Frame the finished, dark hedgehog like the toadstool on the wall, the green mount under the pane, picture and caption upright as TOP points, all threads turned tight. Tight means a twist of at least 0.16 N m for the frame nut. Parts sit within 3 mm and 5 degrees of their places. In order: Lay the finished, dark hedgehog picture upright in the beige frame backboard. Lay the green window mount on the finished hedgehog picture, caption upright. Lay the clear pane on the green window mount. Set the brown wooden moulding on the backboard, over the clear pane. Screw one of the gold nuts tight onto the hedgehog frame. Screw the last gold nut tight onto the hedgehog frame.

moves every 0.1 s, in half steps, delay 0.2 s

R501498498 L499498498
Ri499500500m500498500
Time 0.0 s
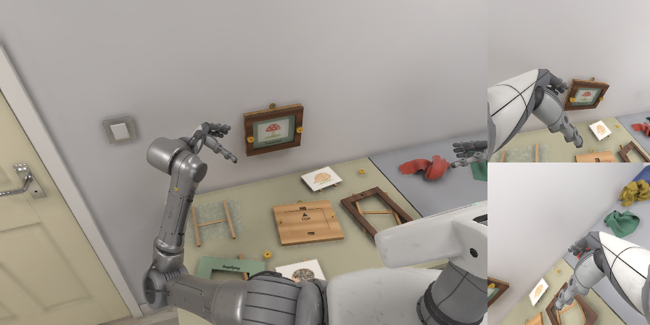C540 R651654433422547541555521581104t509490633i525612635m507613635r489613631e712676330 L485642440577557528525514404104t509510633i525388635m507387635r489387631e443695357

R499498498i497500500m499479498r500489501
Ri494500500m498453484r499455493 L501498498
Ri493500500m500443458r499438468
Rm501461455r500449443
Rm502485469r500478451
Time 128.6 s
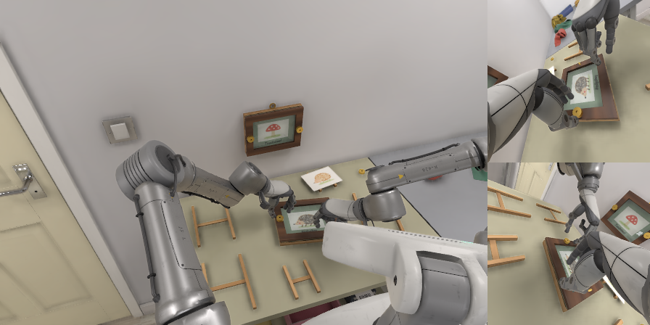C540 R558706410486599510420483558019t514526634i516575635m507547580r489543572e659613387 L524707429503600501414503449037t514476635i526422635m507423635r489457571e453605367

B500446499
B500442498
B500441498
B500443498
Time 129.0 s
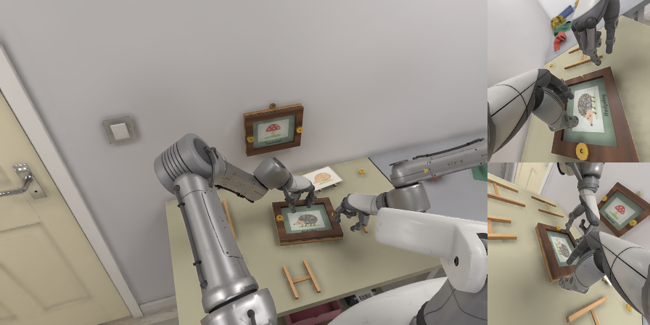C540 R578707415486598510421483558019t514526634i516575635m507547580r489543572e678613392 L545707435502600501414503449037t514476635i526422635m507423635r489457571e472605373

B499448499
B499455499
B500465499
B500477499
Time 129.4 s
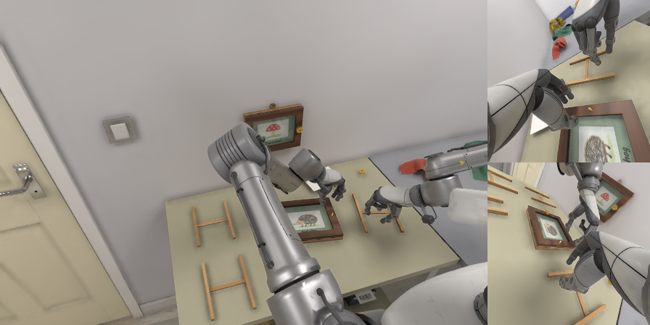C540 R603707422486598510421482558019t514526634i516575635m507547580r489543572e703613398 L570707442502600501414502450037t514476635i526422635m507423635r489457571e497605380

B500489499
hold
hold
hold
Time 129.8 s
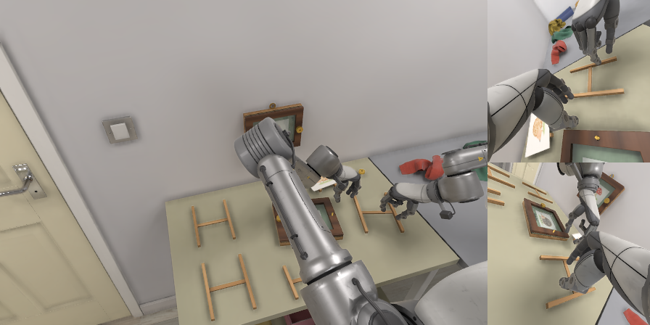C540 R614707425486598510421482559019t514526634i516575635m507547580r489543572e714613401 L581707445502600501413502450037t514476635i526422635m507423635r489457571e507605383

hold
hold
hold
hold
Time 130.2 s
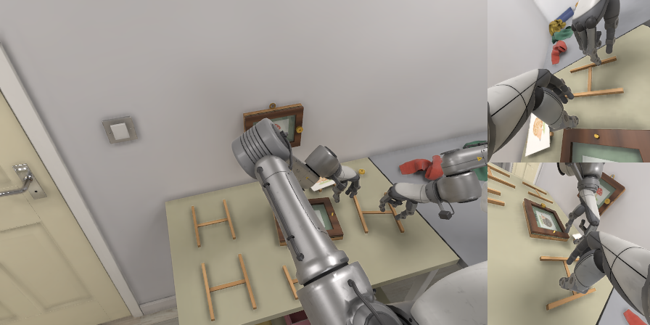C540 R614706424486598510421483559019t514526634i516575635m507547580r489543572e714613401 L580707445502600501413503450037t514476635i526422635m507423635r489457571e507605383

hold
hold
R499498513500502500500t500499500i500501500 L488496487t500498500i500501500m500501500
R500496531500508500500t500498500i500502500 L474494472502498499500t500496499
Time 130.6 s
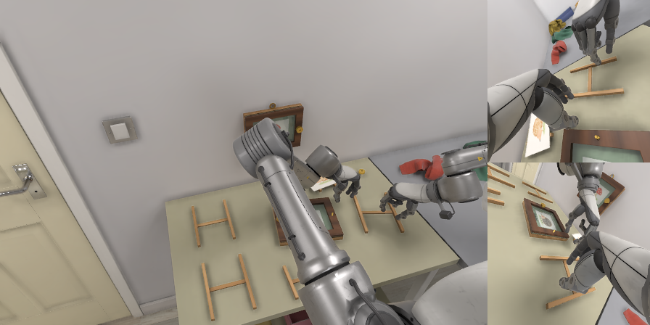C540 R614707425486598510421483559019t514526634i516575635m507547580r489543572e714613401 L581707445502600501413503450037t514476635i526422635m507423635r489457571e507605383

R498494554498524501500i500502500 L448492452503492497500t501492498i499503499m500503499r500500498
R495494574496544499500 L426490431504486493500t500500499i500501500m500501500r500500501
R494492586496562499500t500499500 L412488416504482493500t500502500i500501500r500500501
R495492590496570499500e449516540 L406488409504480493500t499504501
